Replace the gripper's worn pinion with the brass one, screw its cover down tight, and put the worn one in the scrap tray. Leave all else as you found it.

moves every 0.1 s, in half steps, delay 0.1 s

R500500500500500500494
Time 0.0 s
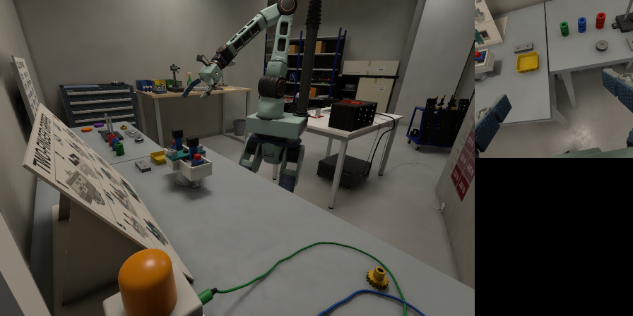C522 R452534507449567447429502571138e560437557

R504496489500496500500
R512492472498492500484
R520486450498488502500
R528480431496484503472
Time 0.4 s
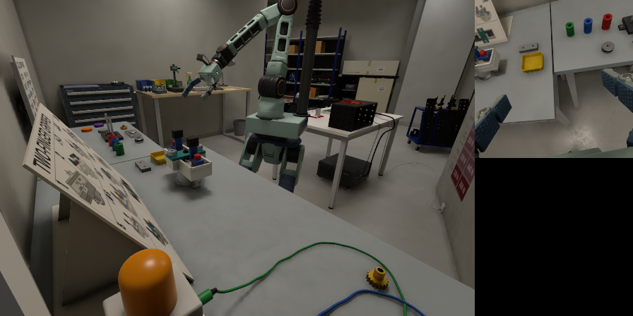C522 R454532503451567444427502568138e560437557

R532474420496480503500
R535474413496476503465
R537474411494476503500
R536472409494476503478
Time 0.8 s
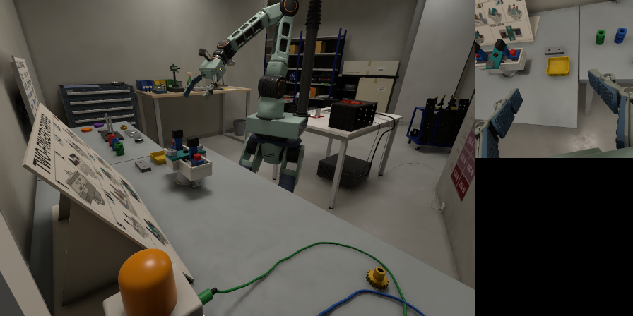C522 R461527485459565436417502556100e561437558

R537472411494476503500
R536472409494476503482
R537472411494476503500
R538472409494476503482
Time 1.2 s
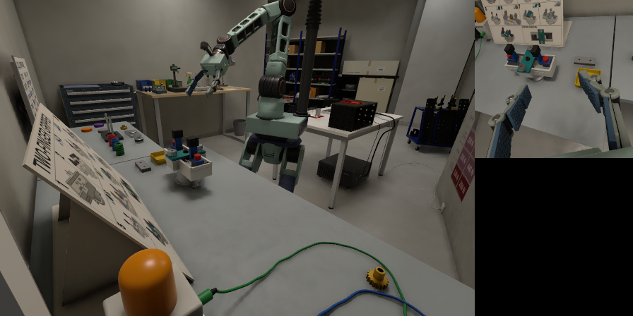C522 R469521465469562428409502541075e557437558

R537472411494476503500
R537472411494476503485
R534474418496478503500
R531478426496480503493
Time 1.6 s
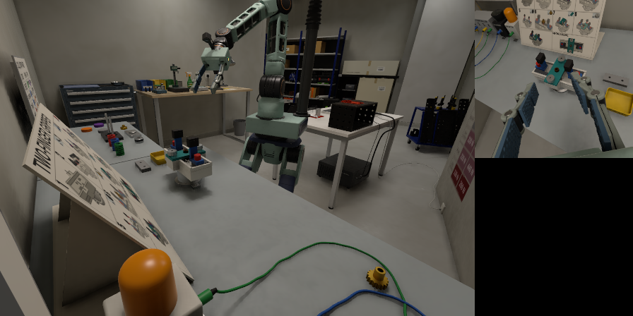C522 R478516446482560422403501524053e551435553

R523482444496484503500
R516486461496490501500
R509490478496494501500
R503496491
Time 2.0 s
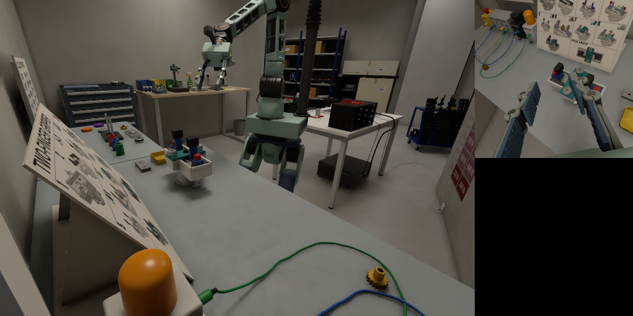C522 R482512434489558419401500514049e547433547

hold
hold
hold
B503503500
B509510500
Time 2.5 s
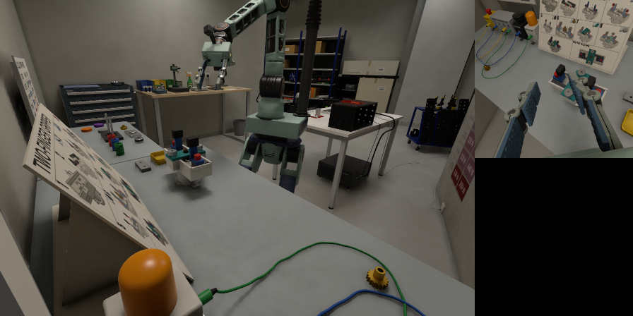C522 R482512434489557419401500513049e547433546

R502502498 B517518500
B523524500
B525526500
B522523500
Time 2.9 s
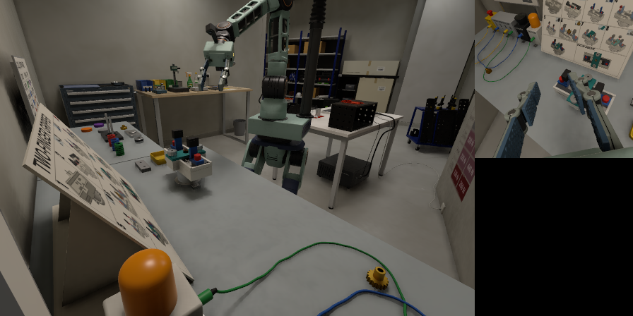C522 R486512423489557419401500513049e551433534

B515516500
hold
hold
hold
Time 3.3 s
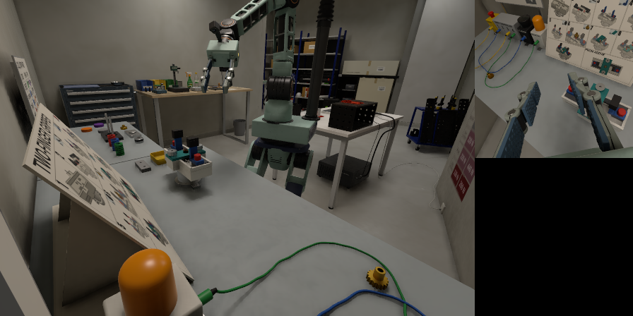C522 R489512415489558419401500513049e553433528

hold
hold
hold
R498506498504496499500
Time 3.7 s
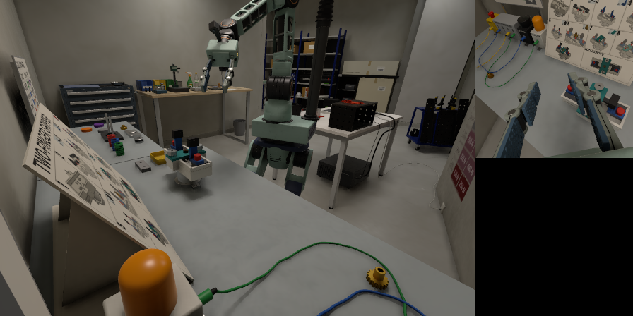C522 R489512416489557419401500513049e553433528

R493514497512490496503
R489520496517484493500
R488524498521482495496
R488526498525482494500
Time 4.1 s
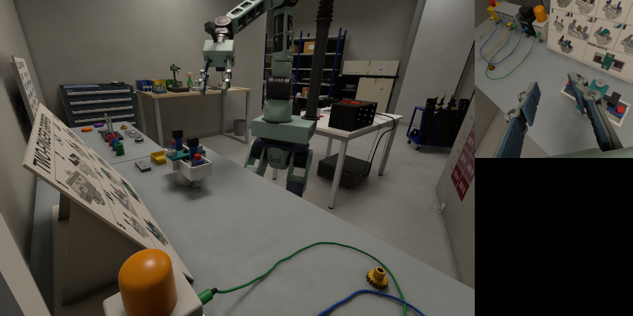C522 R487515416498565424400502504049e549432518

R488528498528484496494
R487528496530488497500
R488526498532490499500
R488526498535490501500
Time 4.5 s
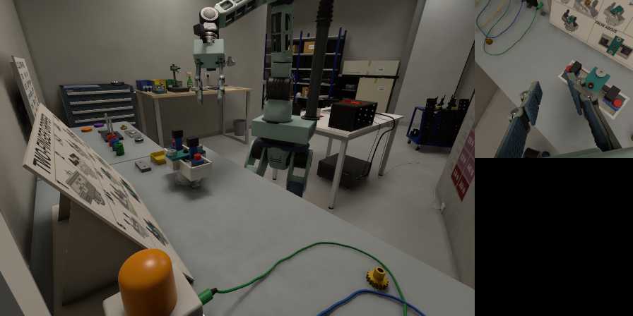C522 R484521415508580440400505494043e544433505

R489524498535492501497
R489524498533494503500
R488522500533496505500
R488520500533498505500
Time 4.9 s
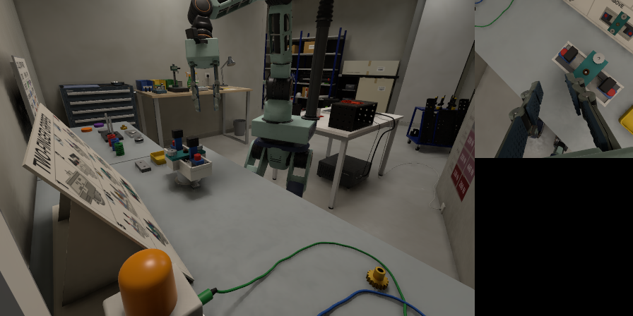C522 R482526415509592463401506490040e541436492

R488522498533498507500
R488528498534498509500
R486536498532500509500
R485550496524500508500
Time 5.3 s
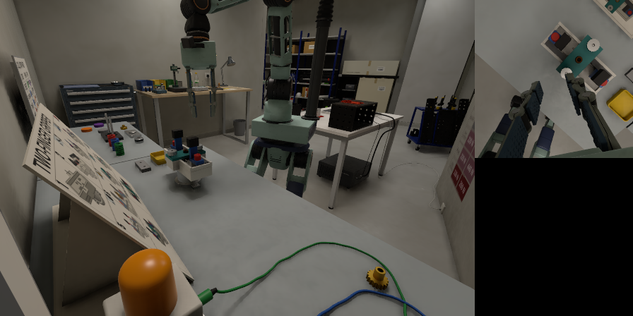C522 R479531415505599485401503490040e539439482

R483562495517500505500
R485554496511500504500
R489542498
R496520501
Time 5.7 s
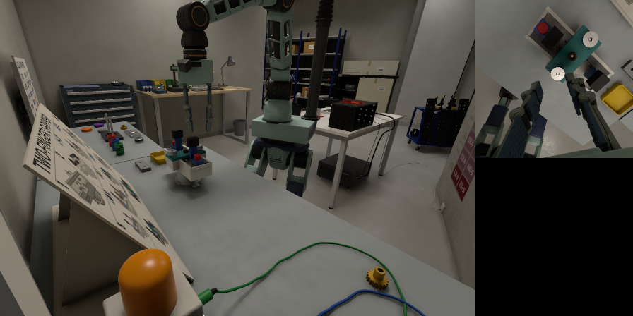C522 R476543414500600500400500490040e537445470

R498506502500500500500
R500500500
hold
R500502498500500500497
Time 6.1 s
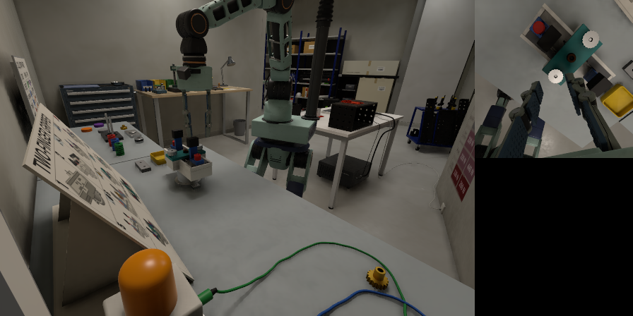C522 R475545414500600500400500490040e537446470

R498514498
R495530497
R495534497
R497528496
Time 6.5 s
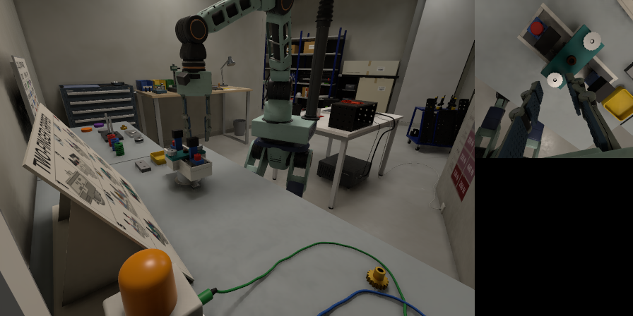C522 R475550413500600500400500490040e535447467

R500524498500500502506
R500522500
R500514500
hold
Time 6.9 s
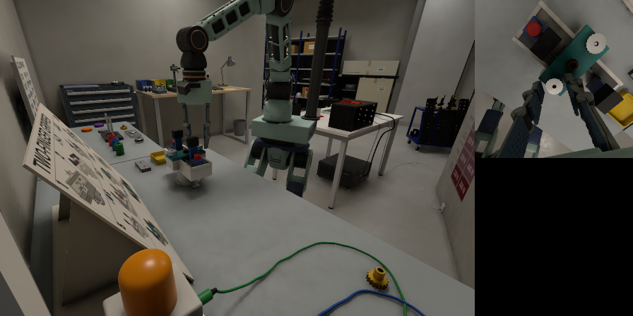C522 R475555413500600500400500490036e535448466

hold
R500500500498500500463
hold
hold
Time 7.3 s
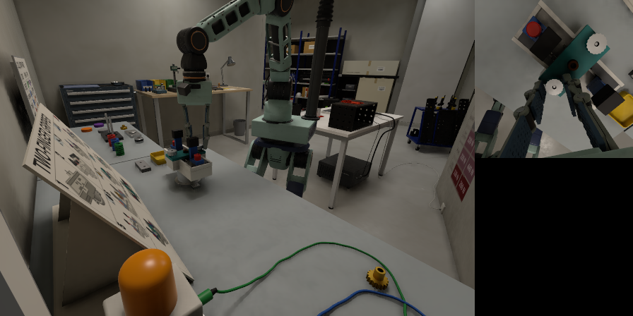C522 R475555413500600499400499490027e535448466

hold
hold
hold
hold
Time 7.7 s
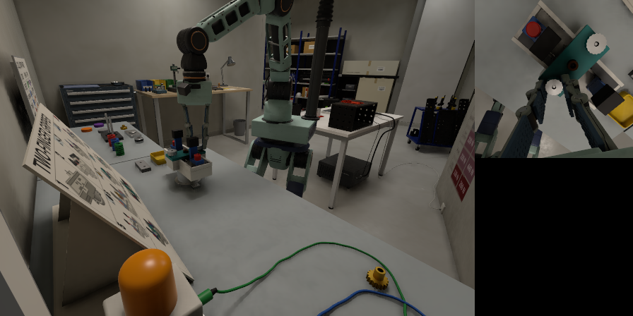C522 R475555413499600499400499490026e535448466

hold
R500500500502458500500
R500500500502412500500
R500500500500396498500
R500500500500394498500
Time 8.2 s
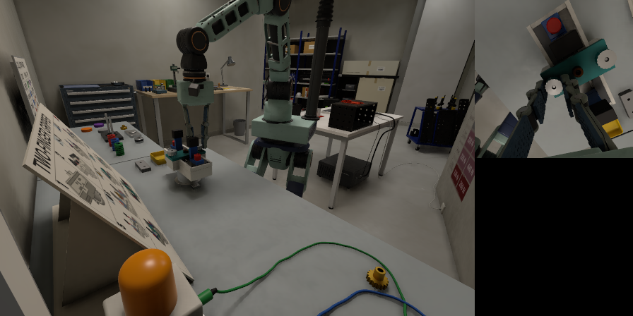C522 R475555413499600500413500451025e534448467

R500500500500394500500
R500500500500396500500
R500500500500396500500
R498500500500396500500
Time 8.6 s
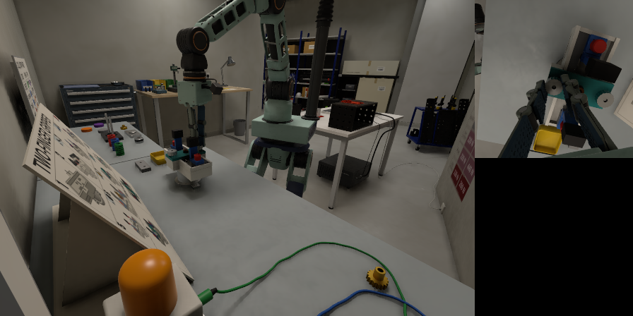C522 R475555413499600500474500403025e530447471

R498500498500396500500
R498500498500396500500
R500500498500394500500
R500500498500394500500
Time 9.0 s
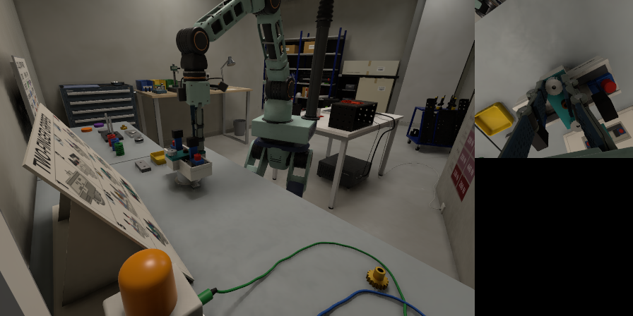C522 R475555413500600500558500419025e525446475

R500500498500394500500
R500500498500396500500
R499500496500394500500
R499500496500394500500
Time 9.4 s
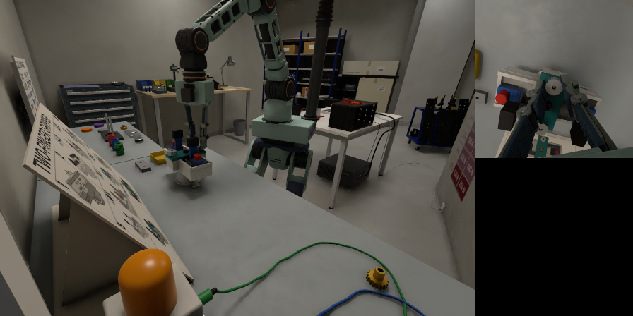C522 R474555414500600500597500475025e522446477

R501500496500394500500
R501500496500394500500
R502500498500396500500
R502500498500394500500
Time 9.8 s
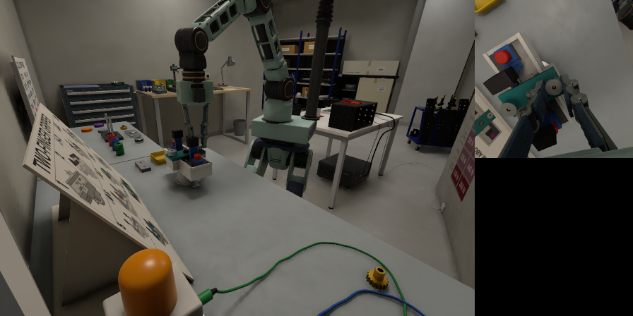C522 R474555414500600500580500560025e518447480

R502500498500396500500
R504500497500396500500
R504500497500396500500
R504500497500396500500
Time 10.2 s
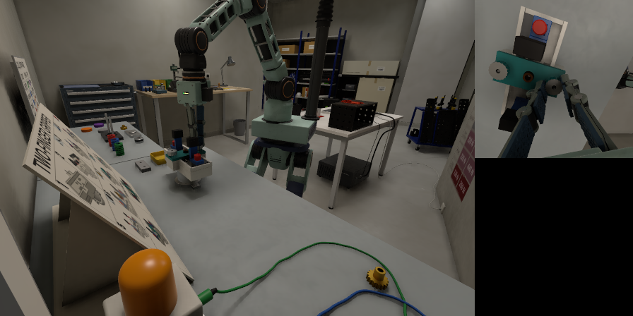C522 R474554413500600500514500599025e514447483

R504500497500394500500
R504500499500400498500
R504500499500440498500
hold
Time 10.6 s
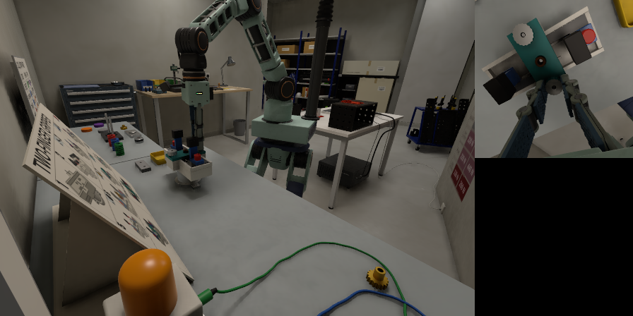C522 R474554413499600500451500587025e510448485

hold
R504500499500500500500
hold
R504500499500500498515
R504500499500500498510
R502500500500502500500
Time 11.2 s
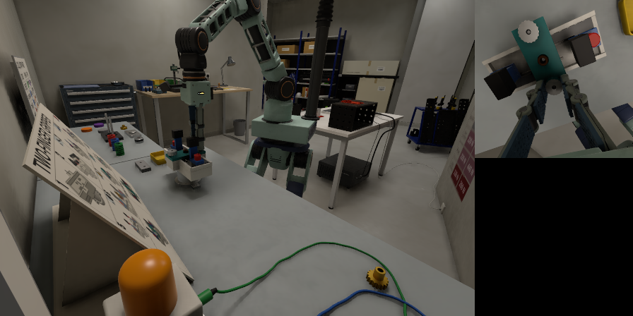C522 R475554413500600500449500586030e510448485

hold
R498500500500508500500
R500500500500546500500
R500500500500588500500
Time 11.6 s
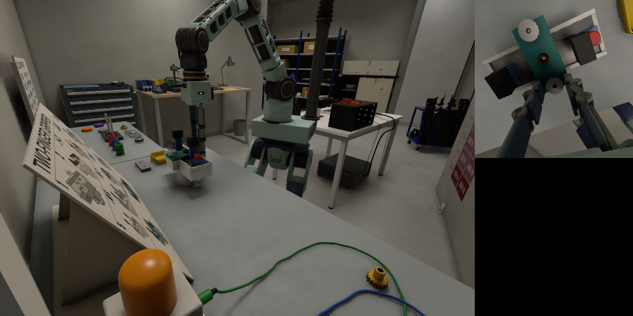C522 R475554413500600500451500587035e510448485

R502500500500606500500
R500500500500608500500
R500500500500610500500
R500500500500610500500
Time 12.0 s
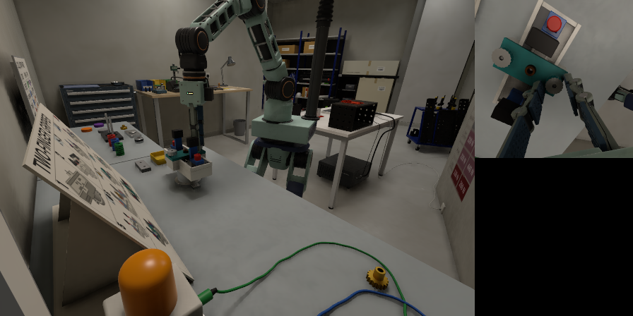C522 R475554413500600500532500595035e516447482

R500500500500608500500
R500500500500610500500
R500500500500610500500
R500500500500608500500
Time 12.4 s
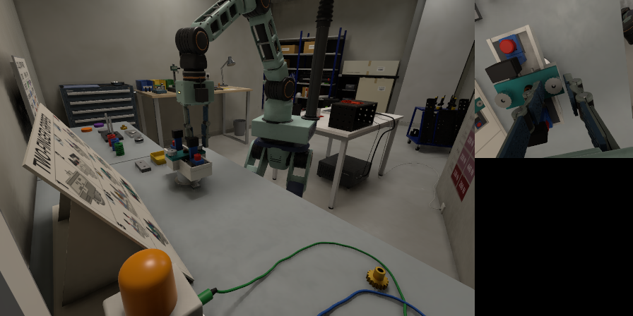C522 R475554413500600500587500550035e519446480

R500500500500608500500
R500500500500610500500
R500498500500612500500
R500498500500608500500
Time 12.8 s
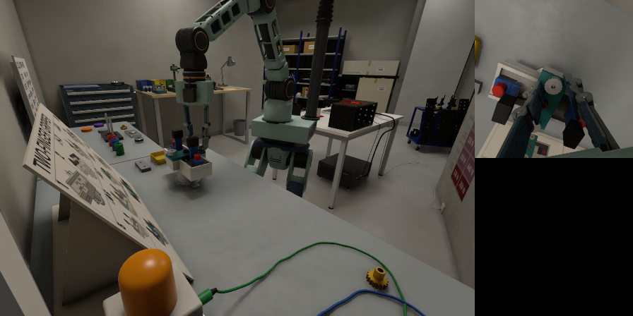C522 R475555413500600500592500460035e523446476

R500500500500610500500
R500502500500608500500
R500500500500610500500
R500500500500610500500
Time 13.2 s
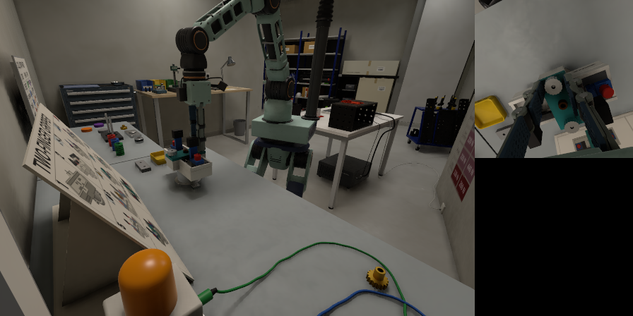C522 R475555413500600500533500405035e527446473

R500500500500608500500
R500500500500608500500
R500500500500610500500
R500500500500608500500
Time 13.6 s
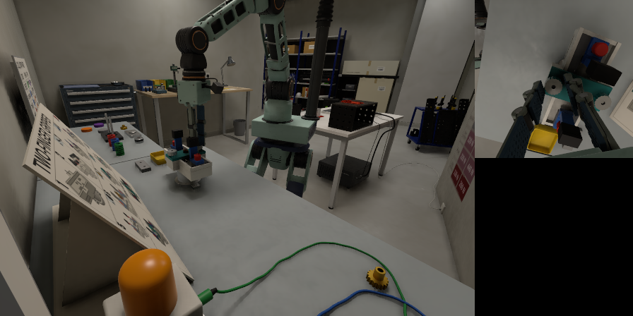C522 R475554413500600500453500412035e531447470

R500500500500610500500
R500500500500610500500
R500500500500610500500
R500500500500610500500
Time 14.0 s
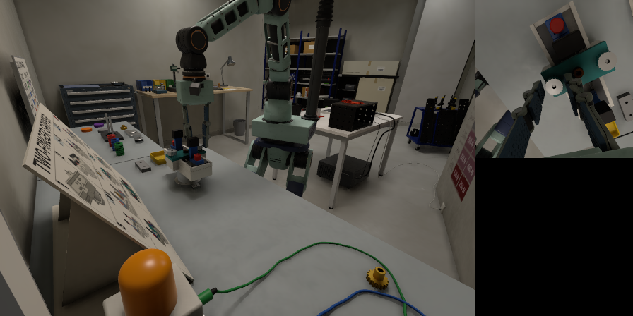C522 R475554413500600500403500474035e535448466

R500500500500610500500
R500500500500604500500
R500500500500566500500
hold
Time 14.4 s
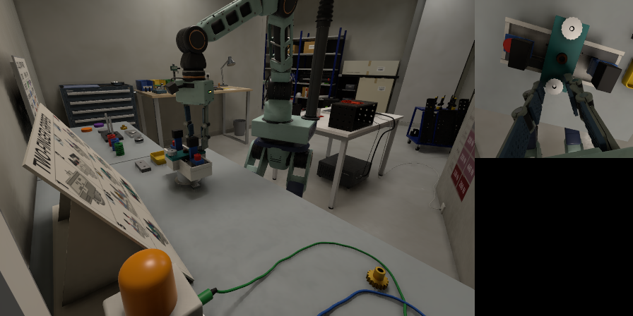C522 R475554413500600500413500549035e539450463

hold
R500500500500500500465
hold
hold
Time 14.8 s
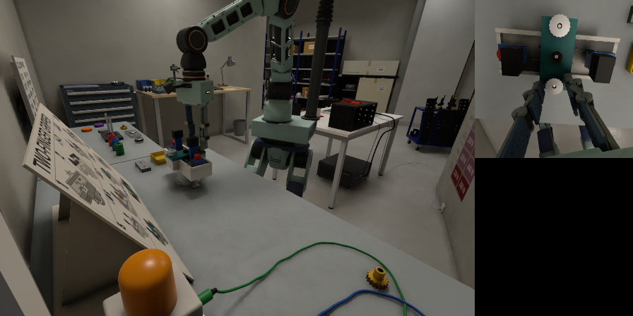C522 R475554413500600500415500553032e539450463

hold
hold
hold
R500500500500492500500
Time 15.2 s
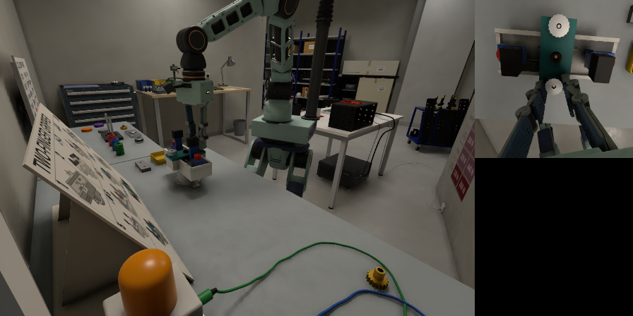C522 R474554413500600500415500553026e539450463

R500500500500452500500
R500500500500412500500
R500500500500394500500
R500500500500392500500
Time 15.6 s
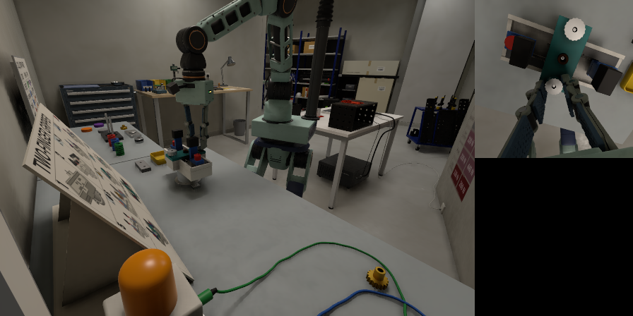C522 R474554413500600500401500511026e536449465

R500500500500392500500
R500500500500392500500
R500500500500392500500
R500500500500390500500
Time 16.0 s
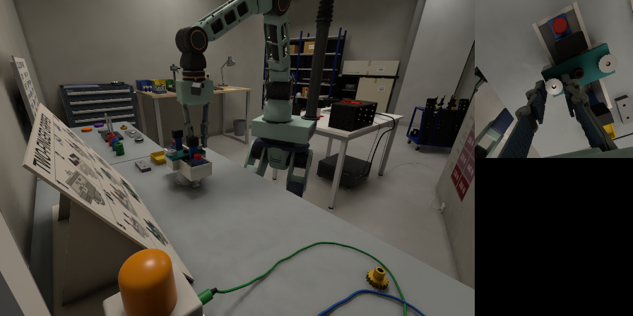C522 R475554413500600500424500435026e532447469

R500500500500388500500
R500500500500390500500
R500500498500390500500
R500500498500392500500
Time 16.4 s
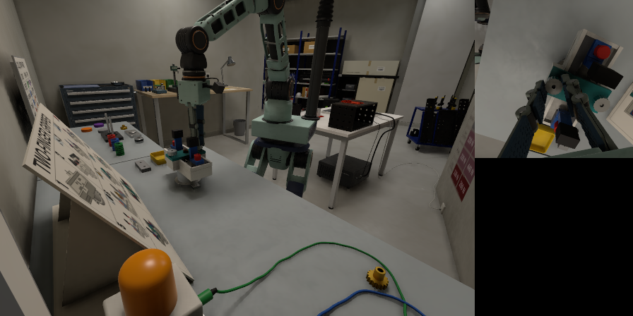C522 R475554413500600500497500400026e528447472

R500500498500388500500
R500500498500388498500
R500500498500390498500
R500500498500392500500
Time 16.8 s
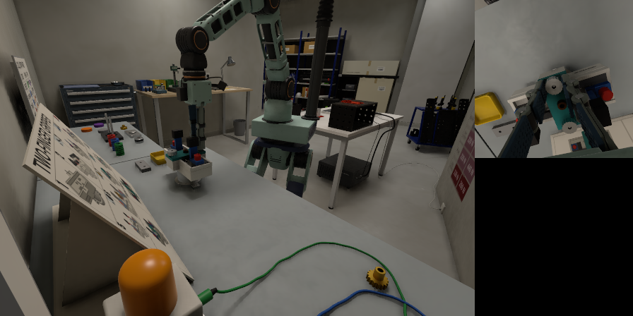C522 R474554413500600500572500431026e524446475

R500500498498392500500
R500500498498392500500
R502500498500390500500
R502500498500390500500
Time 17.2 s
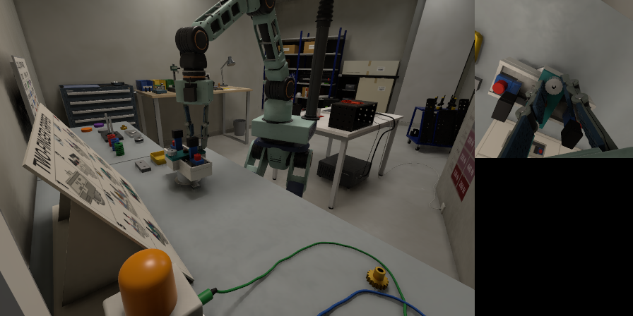C522 R474554413500600500600500495026e521446478

R502500498500390500500
R502500498500390498500
R502500498500392498500
R502500498500390498500
